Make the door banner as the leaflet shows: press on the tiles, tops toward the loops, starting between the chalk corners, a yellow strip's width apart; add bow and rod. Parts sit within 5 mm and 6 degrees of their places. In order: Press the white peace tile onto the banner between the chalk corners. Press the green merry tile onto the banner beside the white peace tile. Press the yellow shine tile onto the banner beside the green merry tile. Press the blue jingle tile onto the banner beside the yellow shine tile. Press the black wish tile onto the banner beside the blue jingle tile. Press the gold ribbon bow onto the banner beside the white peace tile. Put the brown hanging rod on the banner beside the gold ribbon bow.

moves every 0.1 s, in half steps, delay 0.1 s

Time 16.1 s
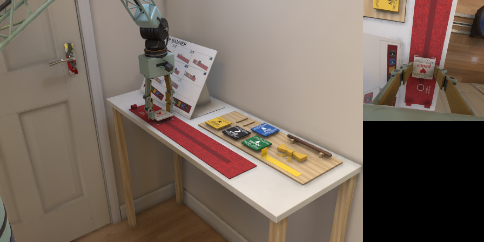C527 R475667607500600501418500442075e442503526

hold
hold
R500508500500502498500
R498516500
R498518500
R500512500
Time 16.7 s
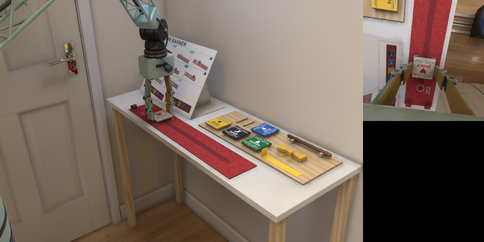C527 R474669607500600500418500443075e442504527

R500506500
R500504500500502500511
hold
hold
hold
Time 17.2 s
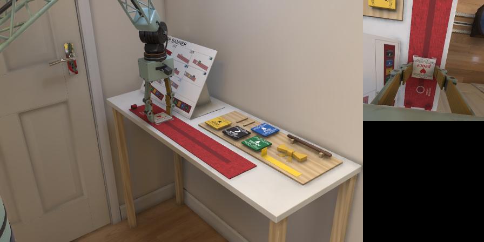C527 R474671607500600500417500444082e442505527

hold
hold
R500490500
R500482500500500500466
R500482500
hold
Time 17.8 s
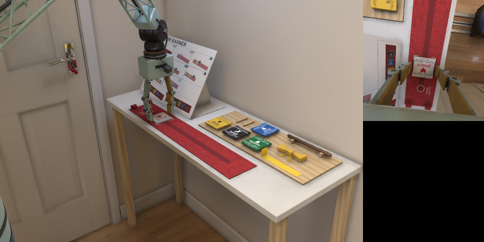C527 R474669607501600500417501444086e441504527

hold
hold
hold
R500502500
R500506500
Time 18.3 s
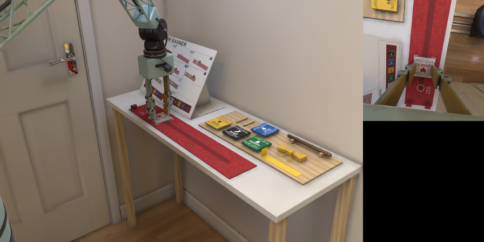C527 R474668607500600500417500444052e441503527

R500510500
R500510500
R500510500
hold
hold
hold
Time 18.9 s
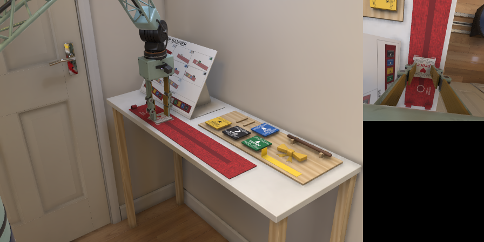C527 R474669607500600500417500444052e442505527

R500494500
R504476498
R518448480
R537434459500500500534
R561452436
R577480422
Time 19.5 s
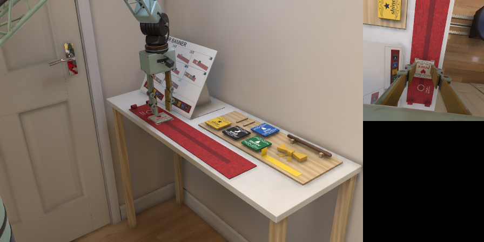C527 R478661603501600501417501444052e443496523

R589496419
R595498420
R598498424498498500500
R598500428
R599500432
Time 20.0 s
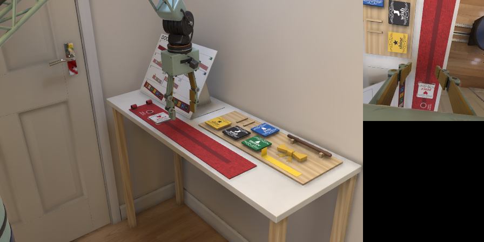C527 R501658583500600501418501443086e459489511

R601500432
R601500432
R601500434
R603500433
R603500433498500498500
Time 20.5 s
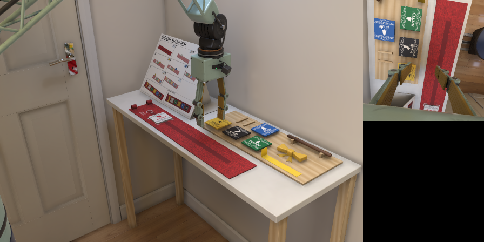C527 R527658565499600501418500443086e475489499

R601500434
R601500434
R597504436
R588506443
R560514461
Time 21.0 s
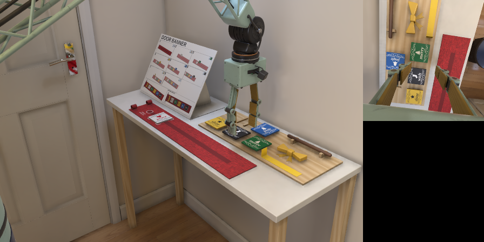C527 R554658548499600500418499442086e491494487

R532516478
R511512493
hold
hold
hold
